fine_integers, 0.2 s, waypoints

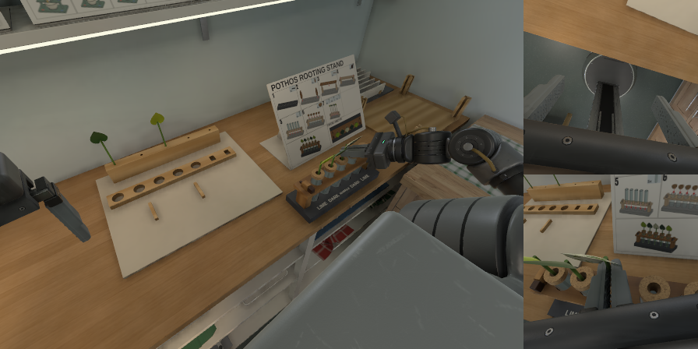R 373 -587 1041, 84 27 -47, 30 -95 0, 4. L 380 75 1244, 0 0 -100, 0 -100 0, 110. Base. Head -40 46. Camera 112 -52 1512, 53 -45 -72, -64 -77 0
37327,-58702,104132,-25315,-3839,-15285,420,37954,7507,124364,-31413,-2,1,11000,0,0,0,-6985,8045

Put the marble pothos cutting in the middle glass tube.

37168,-58699,103165,-25334,-3839,-15262,20,37961,7536,124338,-31415,7,12,11000,1,2,0,-6980,8045
